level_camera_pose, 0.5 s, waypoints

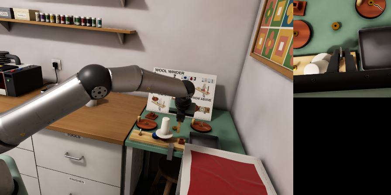R 197 425 824, 13 85 51, 97 0 -24, 11. Base. Camera 1338, 3 37 93, 100 -8 0
R549606456513585551597500476011 B500500500

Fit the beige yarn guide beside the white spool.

R553609448512585552597500477000
